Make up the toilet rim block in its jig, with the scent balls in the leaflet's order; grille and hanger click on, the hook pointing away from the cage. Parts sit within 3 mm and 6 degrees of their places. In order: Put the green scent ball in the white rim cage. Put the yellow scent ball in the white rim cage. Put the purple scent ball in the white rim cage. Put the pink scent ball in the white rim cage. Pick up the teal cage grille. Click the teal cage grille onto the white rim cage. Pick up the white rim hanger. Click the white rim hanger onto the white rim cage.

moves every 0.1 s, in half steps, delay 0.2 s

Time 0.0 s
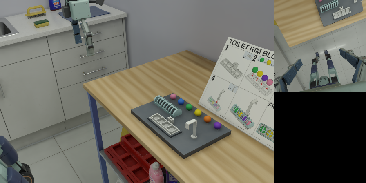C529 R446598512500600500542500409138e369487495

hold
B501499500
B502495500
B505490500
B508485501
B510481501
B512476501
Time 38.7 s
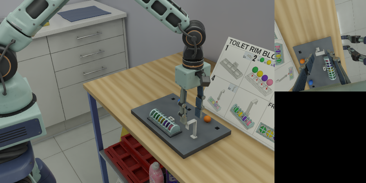C529 R536643458500600499414500450052e465520468

R500522500
R500518500
R500510500
R500502500
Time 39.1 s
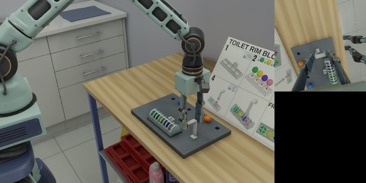C529 R536648458500600499414500449052e467522468

hold
hold
R500500500500500500476
hold
hold
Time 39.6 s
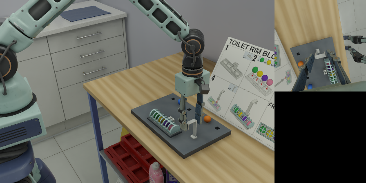C529 R536648458500600499414500450049e467522468

hold
hold
hold
R500498500
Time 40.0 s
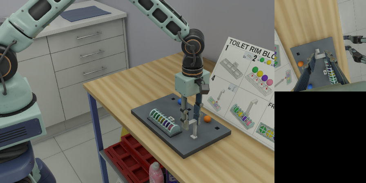C529 R536648458500600499414500450037e467522468

R500488500
R500476500
R500470502
R498470502500496500500
R497472507498480500500
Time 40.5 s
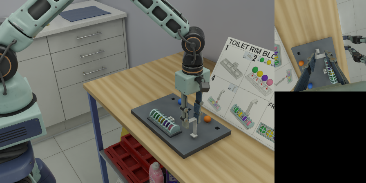C529 R536645458501600499414500450037e465520468

R496474509498460500500
R495476513500440500500
R493478518500422500500
R492484522500412500500
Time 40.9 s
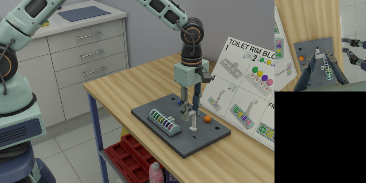C529 R535639459501600499426500432037e463516467

R491488524500410500500
R491492526500406500500
R491494526498406500500
R491498526498408500500
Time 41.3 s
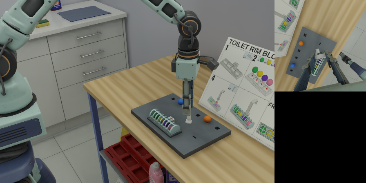C529 R533635464501600499484500401037e461512462

R490500529500404502500
R491500526500404502500
R491500526500406500500
R492500528500408500500
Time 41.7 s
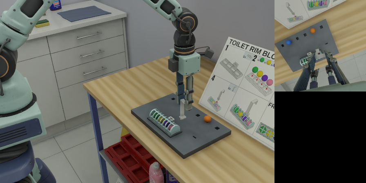C529 R531635470501600500553499415037e461511459

R490500529500406500500
R489500527500406500500
R491502526498406500500
R491502526498410500500
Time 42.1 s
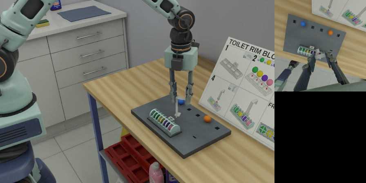C529 R529635477501600500596499471037e461511455

R492506528500416502500
R491508526500432502500
R491512524500450500500
R493518518500474500500
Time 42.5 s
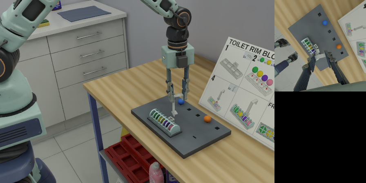C529 R527636483500600500594500535037e463512453

R496522511500492500500
R499516504
hold
hold
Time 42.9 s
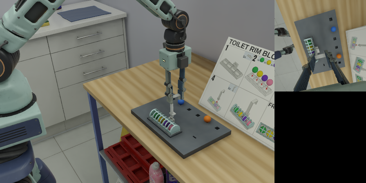C529 R526640486500600500586500551037e464514454

hold
R498504500
R498508502
R498512502502500500500
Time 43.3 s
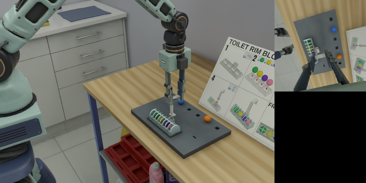C529 R526640486500600500586500550037e464514454

R500512502
R500512500
R500510500
R500506500
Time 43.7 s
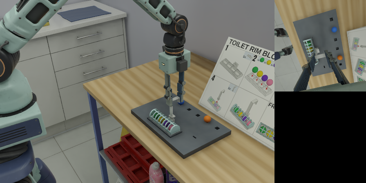C529 R525643486500600501586500550037e465515454

R500502500
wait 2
R500508500
R500514500
R500520500
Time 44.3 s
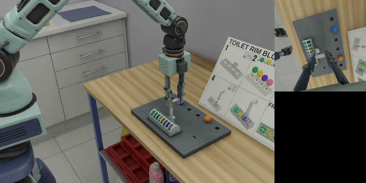C529 R525644486500600501586500550037e466516454

R500526500
hold
hold
R498516498
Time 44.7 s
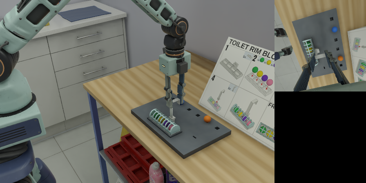C529 R525644487500600500586500550037e467517454

R498508498
R498498498
R498492498
R498490500
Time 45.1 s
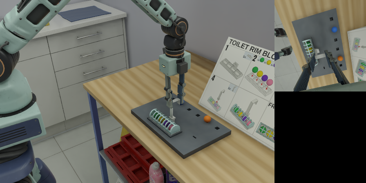C529 R525644487500600501586499550037e466516454

R500494500
hold
hold
hold
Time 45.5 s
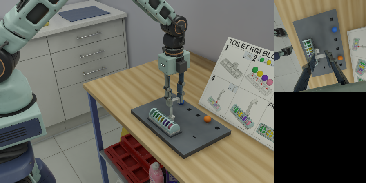C529 R525643486500600501586499550037e465515454

R500504500
R500508500
hold
hold
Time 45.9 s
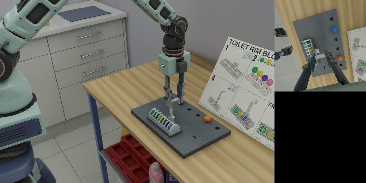C529 R525644486500600501586499550037e466516454

hold
R500500500500502500525
hold
R500500500500500500500
hold
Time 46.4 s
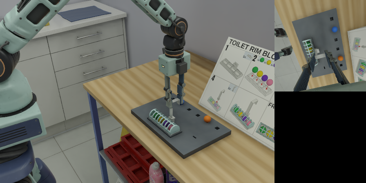C529 R525644486500600501587499550044e466516454

hold
hold
R500490500
R500468500
R500452500
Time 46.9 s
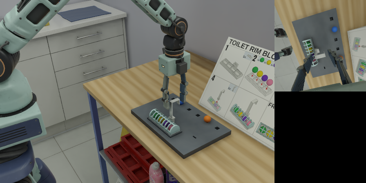C529 R525644486500600501587499550062e465515454

R498448500
R500448500
R500448500
R500448500
